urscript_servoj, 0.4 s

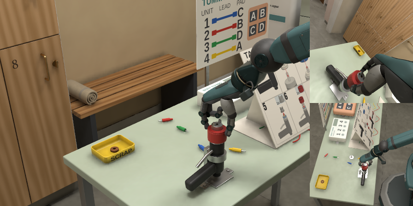R joints -20 -5 126 22 0, 473 164 156, 0 0 -100, 94 34 0, 29, tips 17 16 125, 14 76 125, 6 44 70. Torso joints 488. Camera -244 815 704, 75 -49 -44, -57 -82 -5
servoj([-0.3444, -0.0917, 2.1982, 0.3863, 0.0031])
rq_move(178)
set_thumb([0.017, 0.016, 0.125])
set_index([0.014, 0.076, 0.125])
set_middle([0.006, 0.044, 0.070])
set_torso([0.488])

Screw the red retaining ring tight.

servoj([-0.3442, -0.0912, 2.1962, 0.3896, 0.0034])
rq_move(184)
set_thumb([-0.004, 0.020, 0.125])
set_index([0.035, 0.073, 0.125])
